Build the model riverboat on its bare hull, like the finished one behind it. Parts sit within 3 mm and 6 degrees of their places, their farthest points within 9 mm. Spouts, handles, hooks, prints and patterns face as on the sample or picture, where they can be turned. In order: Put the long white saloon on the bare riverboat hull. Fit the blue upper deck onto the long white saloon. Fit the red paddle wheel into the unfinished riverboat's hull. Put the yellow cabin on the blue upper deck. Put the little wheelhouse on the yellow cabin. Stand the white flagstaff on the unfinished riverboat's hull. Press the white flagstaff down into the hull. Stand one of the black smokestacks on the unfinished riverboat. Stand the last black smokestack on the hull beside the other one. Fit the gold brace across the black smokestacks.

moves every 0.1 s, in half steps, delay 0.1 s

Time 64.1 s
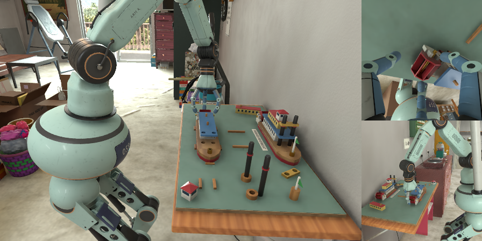C525 R530597488499597475497475403085t500448647i543525646m457524647e491470465

hold
hold
hold
hold
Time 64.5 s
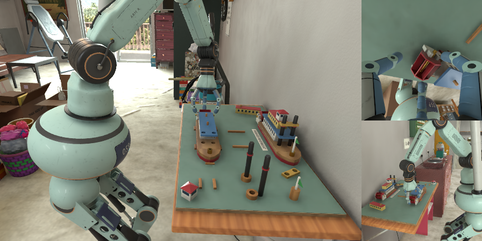C525 R530597488499597475497475403084t500450647i544525647m457525647e491470465

R500498500t500501500i499500500m501500500
R500488500t500504500i496497500m504497500
R506476503t500514498i483490497m517490497
R525470512501502499500t500506499i493496499m507496499
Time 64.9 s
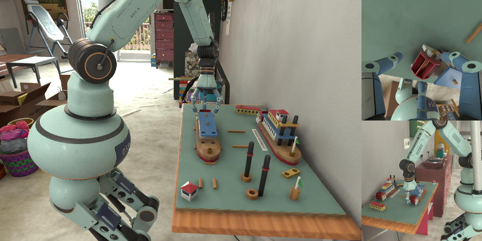C525 R530596488499597475497475403082t500452647i542525647m458525647e491469465

R548470520504504499500t500498500i503502500m497502500
R570476529509506497500
R584482535511510497500t500496501i505503501m495503501
R589486537514512497500
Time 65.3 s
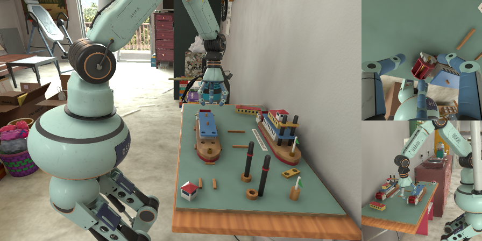C525 R540590492499598478494478403073t500455646i538522646m462522646e492470464

R589490537516514496500
R589494537517514497500
R589498537517514497500
R590504538514512497500
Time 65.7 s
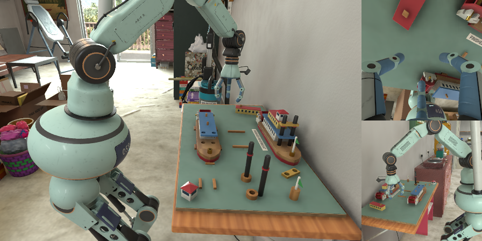C525 R560587500499599490483489402077t500454647i540523647m460523647e500479466

R587510535513510496500
R567520529509508497500
R549524522507506499500
R530522513
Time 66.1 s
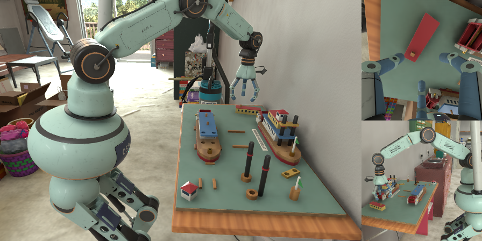C525 R578589508500600498475498403077t500454647i540523647m460523647e509494469

R513516504
R504508501
hold
hold
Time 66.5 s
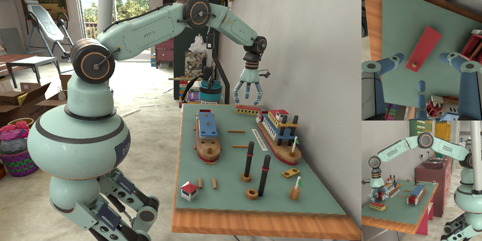C525 R582593510500600500474500403077t500454647i540523647m460523647e511500470

hold
R500512500
R500528500
R501542499
R503548500499500499500
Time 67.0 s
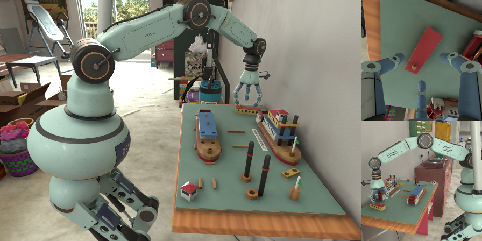C525 R582596510500600500474500403077t500454647i540523647m460523647e512501470

R501544501
R500534503
R501522501
R501512501
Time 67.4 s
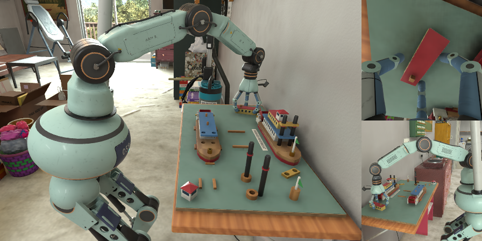C525 R582605510500600499474500403077t500454647i540523647m460523647e514507471

hold
hold
hold
Rt500508501i495497501m505497501
Rt500504503i496498502m504498502
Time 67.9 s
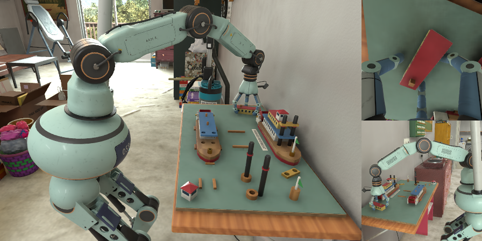C525 R582607510501600499474500403077t500454647i540523647m460523647e514508472

Rt500505503i496498502m504498502
Rt500507501i496498501m504498501
Rt500510500i496498502m504498502
Rt500511499i496498501m504498501
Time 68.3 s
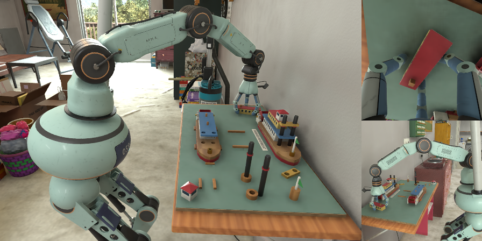C525 R582607510501600499474500403065t500461650i536521649m464521649e514508472

Rt500510499i496497501m504497501
Rt500510499i494497500m506497500
Rt500510498i495497500m505497500
Rt500511498i495496500m505496500
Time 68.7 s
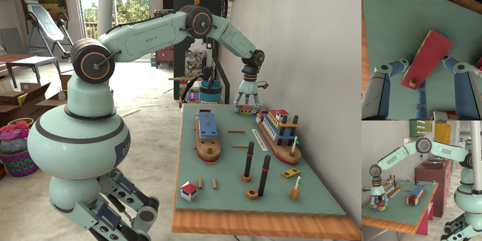C525 R582607510501600499474500403052t500472649i532519650m468519650e514508472

Rt500512497i495494500m505495500
Rt500513496
R499500499t500515494
R497490497t500516493
